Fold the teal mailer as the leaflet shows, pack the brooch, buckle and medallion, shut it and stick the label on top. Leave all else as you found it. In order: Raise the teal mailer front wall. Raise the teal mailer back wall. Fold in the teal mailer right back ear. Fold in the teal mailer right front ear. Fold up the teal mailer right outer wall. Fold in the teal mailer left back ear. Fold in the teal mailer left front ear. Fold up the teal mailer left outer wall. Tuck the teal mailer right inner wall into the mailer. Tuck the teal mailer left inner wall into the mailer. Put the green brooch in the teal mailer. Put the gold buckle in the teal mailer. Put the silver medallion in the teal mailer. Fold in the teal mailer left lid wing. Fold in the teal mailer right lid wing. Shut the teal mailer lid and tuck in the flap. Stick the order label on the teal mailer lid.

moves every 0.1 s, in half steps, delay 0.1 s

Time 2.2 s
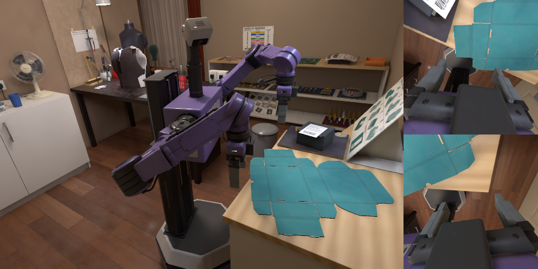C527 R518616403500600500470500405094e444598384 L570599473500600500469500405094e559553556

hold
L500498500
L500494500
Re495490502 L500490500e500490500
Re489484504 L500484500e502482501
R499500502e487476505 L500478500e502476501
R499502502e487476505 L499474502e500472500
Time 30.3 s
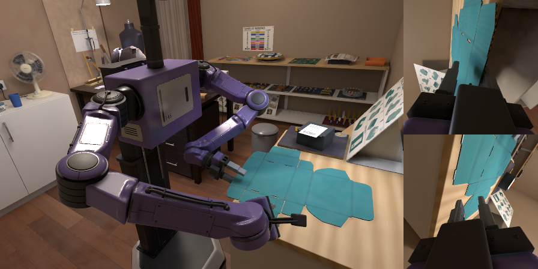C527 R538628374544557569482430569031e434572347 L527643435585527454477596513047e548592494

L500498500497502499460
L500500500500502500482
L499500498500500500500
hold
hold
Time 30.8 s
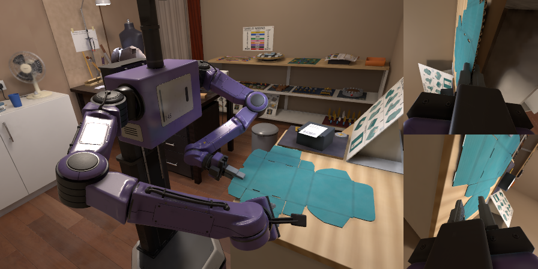C527 R538628374544557569482430569031e434572347 L527643434585525453478597512007e548592494

L501500502501500504500
L503494501512500521500
L504488501522500539500
L506486498531498553500e536378494
L506488498532500557500e536394526
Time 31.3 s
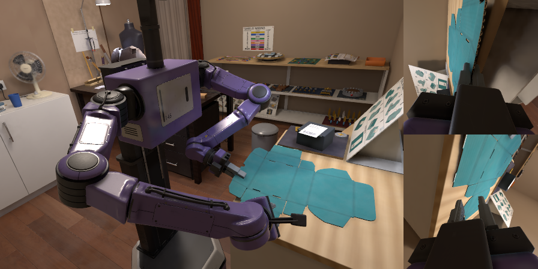C527 R538628374544557569482430569031e434572347 L528641434578546457460589522007e552578491

L508490497533500558500e534420550
L508490497532500557500e532444563
L508492497532500557500
L506492500532502557500
L503494501530502557500
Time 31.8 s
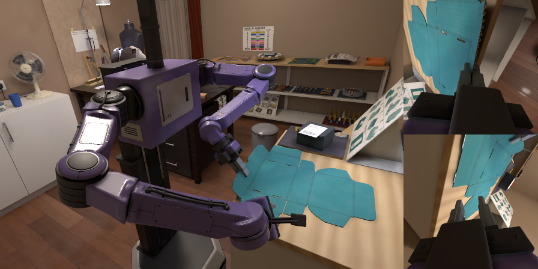C527 R538628374544557569482430569031e434572347 L529639434548583474427555541007e558564504

L499494504532502557500e511494545
L499496504532502557500
L499496503532502557500e505508520
Re500502500 L499498503532502557500
L499500503532502555500e497520492
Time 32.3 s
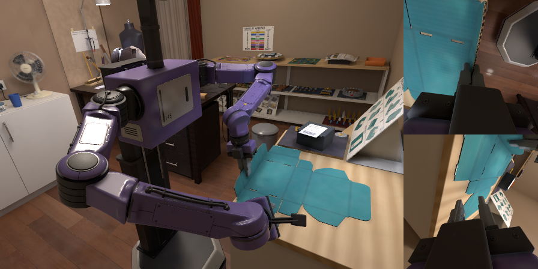C527 R538628374544557569482430569031e434572347 L529638434506600496414507551007e560564510

L499502503533502554500
L497506503533502554500
R500500500 L497506503533502554500e489526462
L497508503533502554500
L497510503533502554500
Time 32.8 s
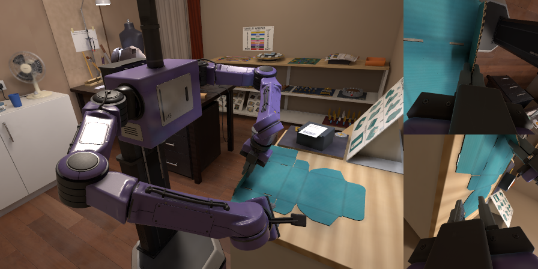C527 R538628374544557569482430569031e434572347 L529638435464590522423457548007e558569504

R497498497502498499500 L496512506533502554500e475534441
R487496479507490491500 L496514506535502552500e467540435
R474496460513478483510 L494514508531502548500
R462494445517472477500 L495510504522502533500
R462494445520470478510 L497506503508502512500
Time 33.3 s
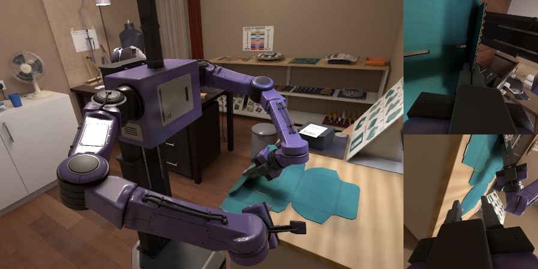C527 R534627368541549577469428562041e435574347 L528640435433562542448421533007e551577490

R465496455519474483500 L493502504493502486500
R477498470519478489507 L492498507482500466500
R494504496520488504500 L486494503474500456500e532472561
R512510521520496516500 L483492493471500453500e525476553
R524514540522502526500 L474492479471502453500
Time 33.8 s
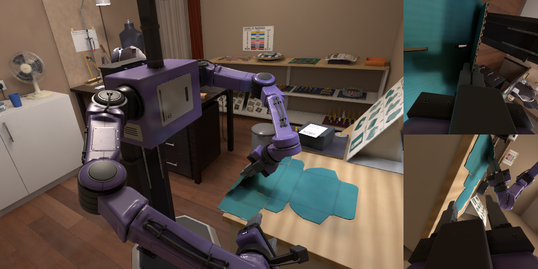C527 R530627363531533589458421544058e443580350 L526639435451581531431442543007e556572499

R528514545521504529500 L466492467471502453500
R519510531513504521500 L460494459472500455500
R509506514 L458492457470500455500e497474484
R501502502 L462484462466500457500e499472492
Re497504499 L466474469463498460500e501470497
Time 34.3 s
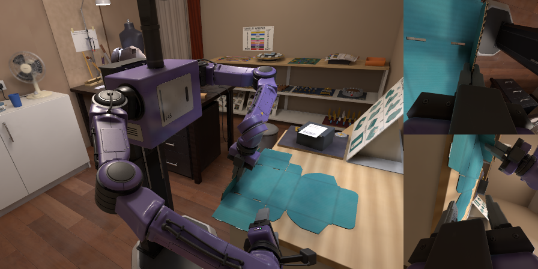C527 R534630369529528591470412537058e448582352 L517637427485599509417483553007e557565498

R501498502 L471464476459496466500e504468505
L472460480457496468500e503468508
L473458482455496469500e498468501
L475462483458496470500e496472495
L483472487472498480500
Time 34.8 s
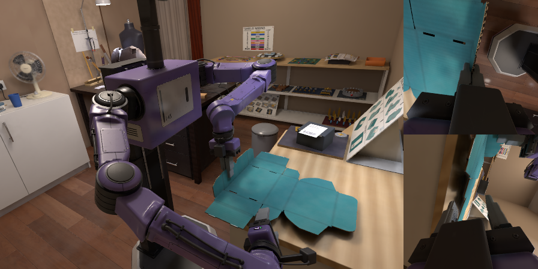C527 R534629369529529591470412537058e448582352 L511628422513596475416524548007e557558498

L492488494486500490500
R500502500
hold
hold
R513508519504502505500
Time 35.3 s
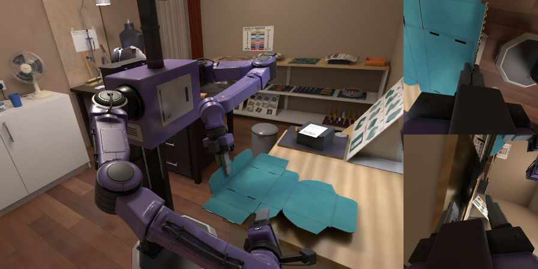C527 R534629369529529591470412537058e448582352 L510626421517594469417531547007e556556497

R526514540508502510500
R536516555
R538514555504502505497
R536512555
R537510557500500500497
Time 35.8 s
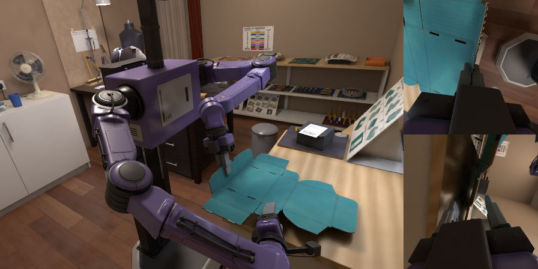C527 R541633380529526592475409534055e453584355 L510626421517594469417531547007e556556497

R537510557
R533510554499500498497
R523508536
R510502516500502500460
R502488506500500500460
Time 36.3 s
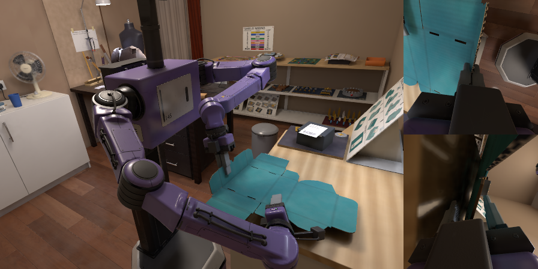C527 R548635390529526592475409534021e458585358 L510626421517594469417531547007e556556497

R499478504500500500479
R498472507 L500498500
R496474508496500495500 L500500500
R492482507489496474500 L499510498503500497500
R487494506482492453500 L498522494509500495500
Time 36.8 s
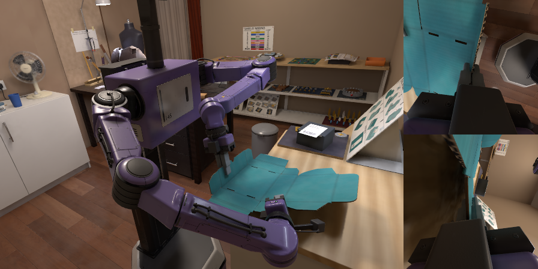C527 R547629392530527592471411535008e455582355 L509627421517594470417530547007e556557497

R482504504477492438500 L497528492512500492500
R478508503475492433500 L495530491512500492500
R475510507474492431500 L496530493510500486500e479502457
R472510510475494433500 L494528496506500481500e476504455
R473508514473496435500 L496524499502500480500
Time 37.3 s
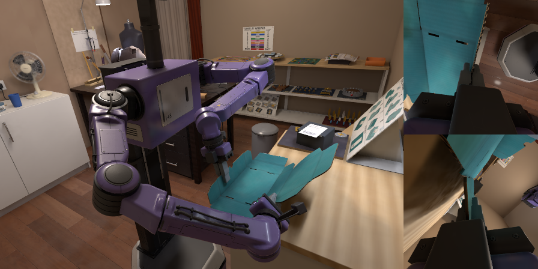C527 R543630393540527588431446548007e444583351 L508635419525594478420533550007e552557487

R471506514470496438500 L496516499498500482500
R474500515466496440500 L498508501495500485500
R472498516465498442500 L498502501493500486500
R474498515463500443500 L499500503491500486500
R472500516463500443500 L497500503492500488500
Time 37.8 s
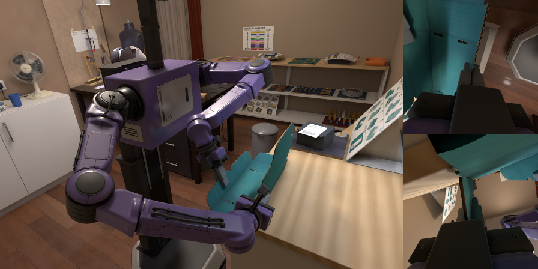C527 R536631396552527581416498554007e430584349 L508637420536590475424544548007e548556482

R474504515463498443500e446512504 L497500503492500488500
R474506517464498445500e449516507 L496500501494500487500
R475510515464498445500e453520510 L498500501494500489500
R475514515466500444500
R477518514466500444500 L501500502499500496500
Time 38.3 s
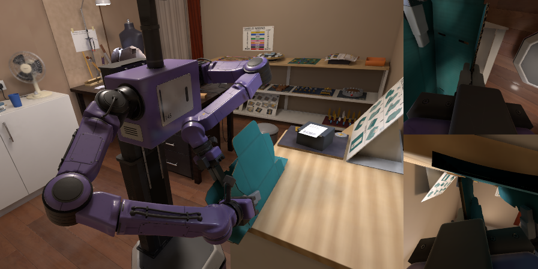C527 R531633400564524573427550547007e418588351 L507637420543585471428552546007e546555479

R481518513467498446500
R488512508477498464500
R497504503491500486500
R507494496511500519500 L500498500501500504500
R516486490528500543500 L502498499504500507500e508510510
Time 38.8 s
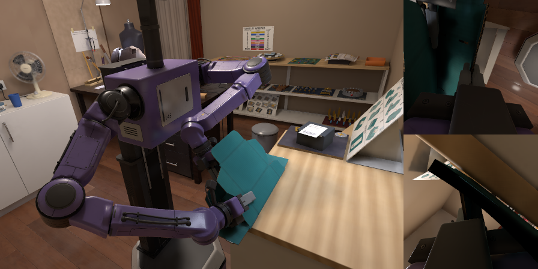C527 R528635401568520571439569539007e415591352 L507637420543585471428552546007e546554479

R523482486537500557500 L504498499508500510500
R526484485539500563500 L504500499508500512500
R528488484539498563500e552482492 L504500499506500513500
R528492482539500563500e556490498 L502500499506500511500
R528498484539500563500 L502500499506500511500
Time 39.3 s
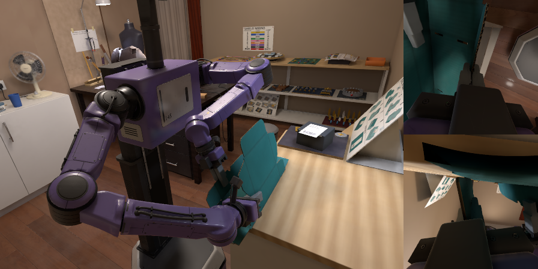C527 R534631398555527579417517553007e426586350 L508637420536590475424543549007e548556482

R528502482539500563500 L502500499506500511500
R530504481539500563500 L504500499508500512500
R528506484537502559500 L504500499508500510500
R519506489524502540500 L502500499505498507500
R505502490511502519523 L498494501503498503523
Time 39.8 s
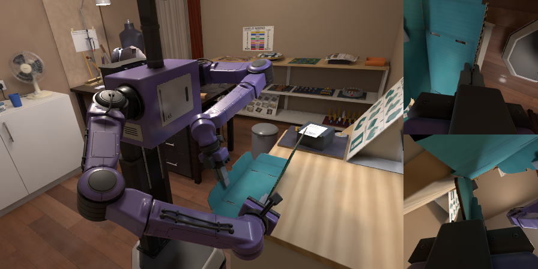C527 R541633394543525587422463550007e440584351 L508637419529594480421535550007e550557484

R481500464506500511500 L488462508e502478506
R461500431506500511500 L482432515500494500521e501456508
R451500407505500509500 L493436515493476504500e503458514
R450500403501500502500 L512462511489452510504e507468519
R455500414487498479500 L530486509486434513500e510480522
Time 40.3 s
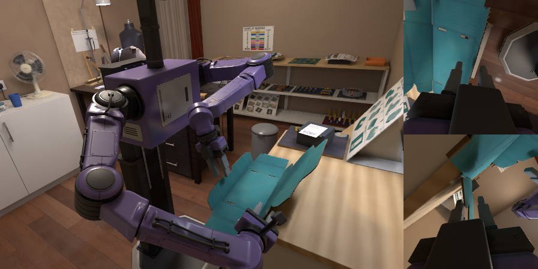C527 R532632378541525588425455548030e437583350 L507627422528594481413533537039e550550487

R464502426473494459496 L539494508486428515504e510484524
R479504452463482447500 L539496510484426516500e511488526
R494508477458472447494 L539498508484426516504e511490526
R508508493455466450500 L539498508484426514500e511490526
R510508499453464451496 L541500507484426514504e508488525
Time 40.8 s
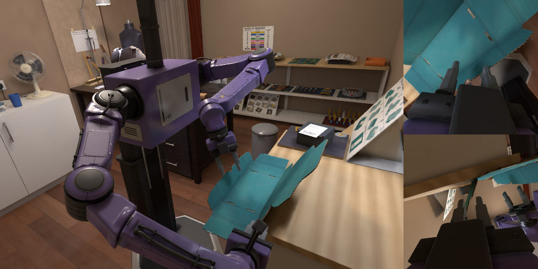C527 R528634368539534585409501542022e435582349 L516626423526596486405522477047e553547493

R510508499453464451500 L539498508482426515500e510492528
R508508499456464452497 L539498508482426517504e511492532
R510506499456464452500 L537498508484428516500e510494530
R511508501454464452496 L540504505486432515504e509498526
R510508499454464452500 L543526496493446515500e510518516
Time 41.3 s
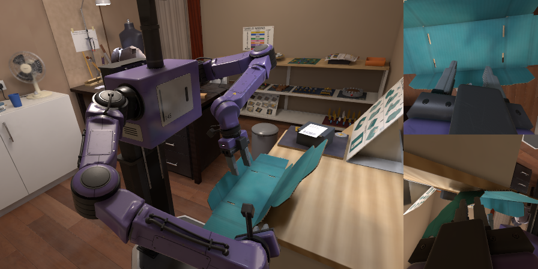C527 R531636368532551580412547505011e438581349 L525626425521597487434505425059e555546500

R510508499456464452500 L544550487499466515500e511540507
R510508499456464452500 L547574477505484515500e508560493
R511510501456464452496e485504499 L546582474506494513500
R511510501454466452500e480504498 L532558483505500509500
R511508501457466454495e480504498 L514528493
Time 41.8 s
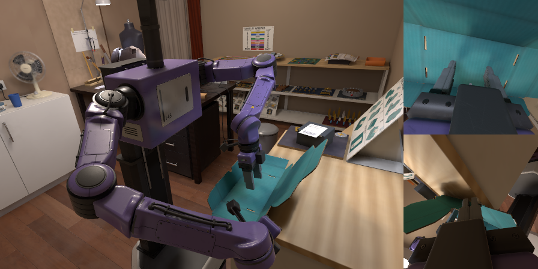C527 R533638367533566567441570460005e435581349 L536641420512599493447501415059e557557498

R515508514465472461500 L501512497
R521512531476482474500 L498516501
R529516547487492487500 L497522499
R531516553 L500522500
R522510539499500498500 L500516500
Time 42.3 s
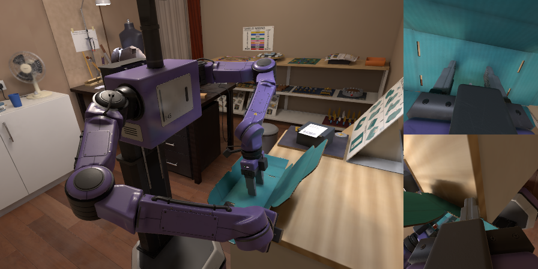C527 R538641375538571559462570440000e436583350 L536644420512599493446500416058e556559497

L500512500500500500503
L500512500500500500503
hold
R501502497
hold
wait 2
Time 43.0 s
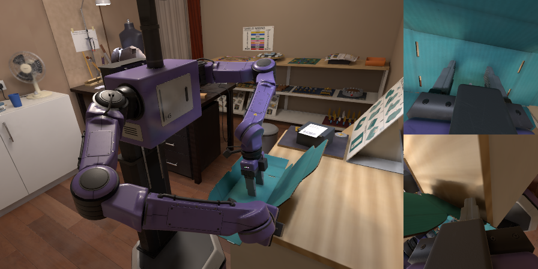C527 R539642377538571559462571440000e437583350 L536644420512599492446500416060e556559497

hold
R503502497
hold
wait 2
R471490508
R443480520e441488489
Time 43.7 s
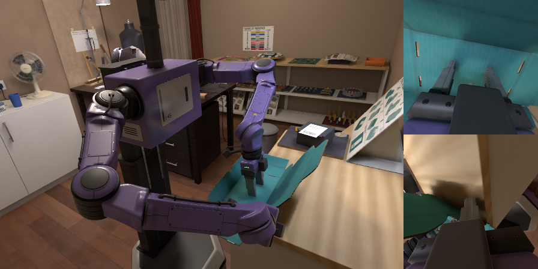C527 R538641377538571559462571440000e436583349 L536644420512599492446500416060e556559497

R431470534
R441470550
R470472565 L501512502
R494476574 L500512500
R524488574e530506502
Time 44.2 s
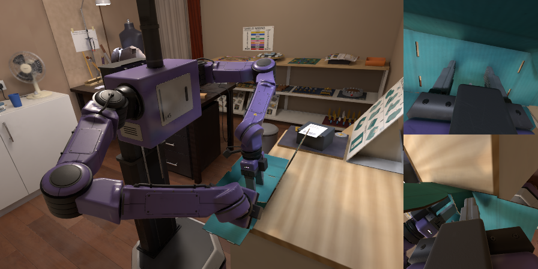C527 R528635389539571559462571440000e425578348 L536644420512599492446500416060e557559498

R546500565e551518508
R557514550
R559522535 L501512502
R540520518
R516508503
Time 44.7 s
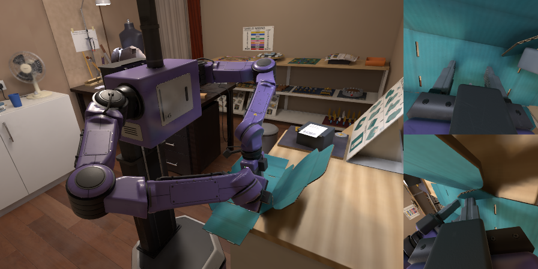C527 R539637400538571560462571440000e437582350 L536644420512599492446500416060e556559497

R474490486
R442476472
R427474453e419478486
R424482446
R412496454
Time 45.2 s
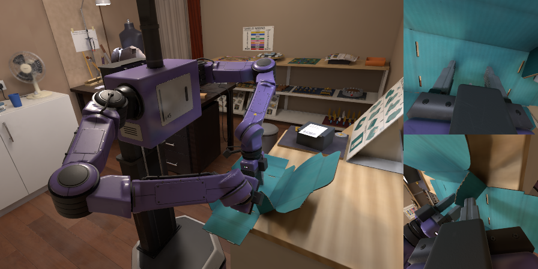C527 R527633393539571559462571440000e424578347 L536644420512599492446500416060e557559498

R396504468
R383508481
R379508487 L500512500
R384512506
R391516527
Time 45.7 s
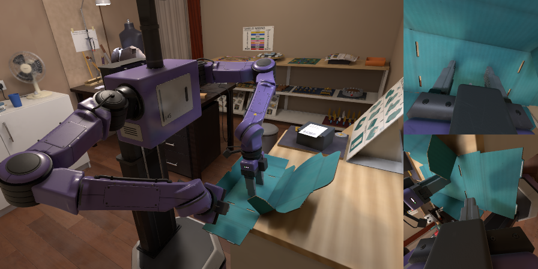C527 R501634389539571559462571440000e400569350 L536644420512599492446500416060e556559498

R396518548
R408520557
R451518559
R501516557
R534516556
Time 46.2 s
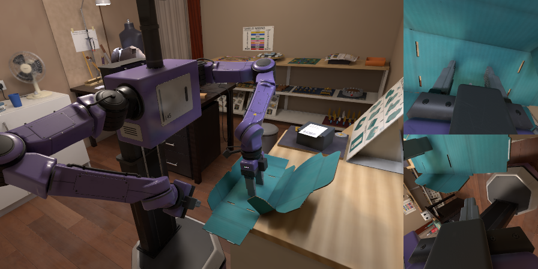C527 R485638402539571559462571440000e390564355 L536644420512599492446500416060e556559497

R544512548
R544504512
R546494474
R550488455
R558482459e533520491
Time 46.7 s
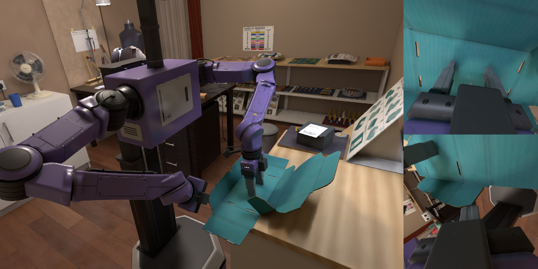C527 R496639403538571559462571440000e399569351 L536644420512599492446500416060e556559497

R564482478 L501512502
R567484498
R567486521500500500500
R560490539
R545498556
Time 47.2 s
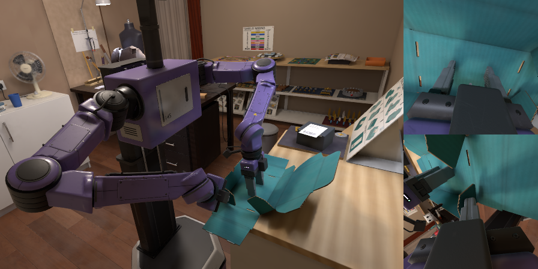C527 R510635404537571560462571440000e412576348 L536644420512599492446500416060e557559498

R528504562
R509512563
R497514554
R495512534
R499504509
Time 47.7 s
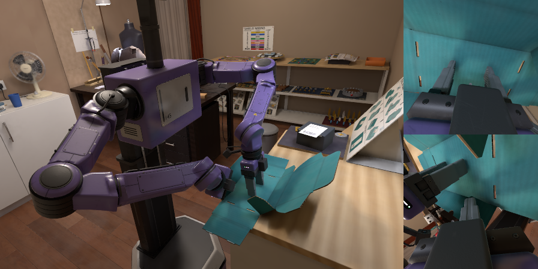C527 R513637417538571559462571440000e419579348 L536644420512599492446500416060e556559498

R502492470e488498502
R505484435e473492501
R497484410
R486490412
R485496439
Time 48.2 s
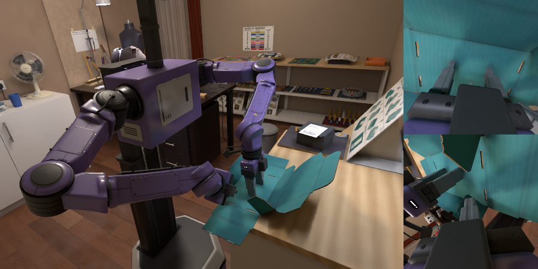C527 R512634403538571560462571440000e413576348 L536644420512599492446500416060e557559498

R493500473 L500512500
hold
hold
hold
hold
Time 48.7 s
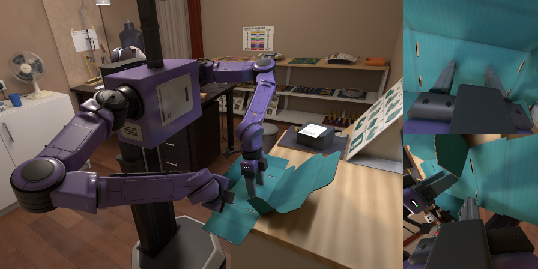C527 R511634400538571560462571440000e411575348 L536644420512599492446500416060e556559497

hold
R464504483
R431508465
R413514443
R421518432
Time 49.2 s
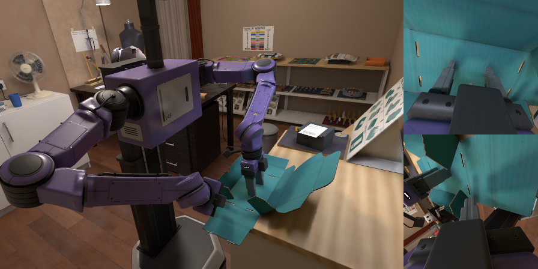C527 R501635394538571559462571440000e401570350 L536644420512599492446500416060e556559497

R434522419 L501512502
R441524415
R450530422
R462538439
R480552467
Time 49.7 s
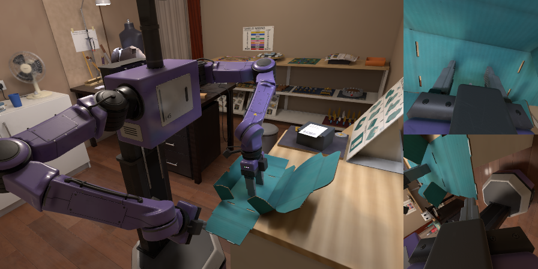C527 R487642377538571560462571440000e392565353 L536644420512599492446500416060e557559498

R497560491
R508546512
R515522518
R516506522
R516498522
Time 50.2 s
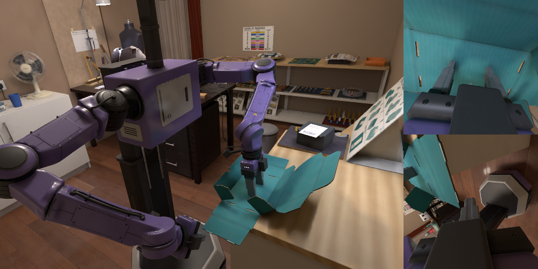C527 R488650378538571560462571440000e395568352 L536644420512599492446500416060e556559498

R514484523
R515464518
R521438518
R528420520
R537414521
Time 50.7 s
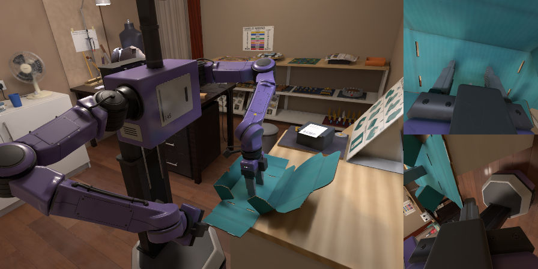C527 R492640382538571559462570440000e394567352 L536644420512599492446500416060e556559498

R545416525
R553424537
R558432546
R558442556e540516486 L500512500
R556452565e548522486
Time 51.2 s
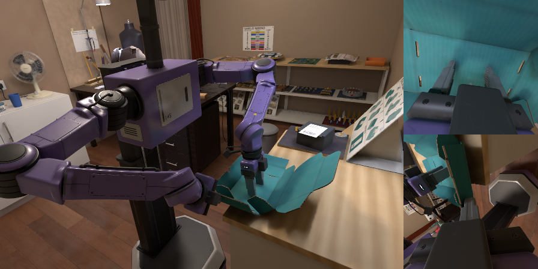C527 R503622391538571559462570440000e401567350 L536644420512599492446500416060e556559498

R553466575
R554478577
R548494572
R540504560
R523506536
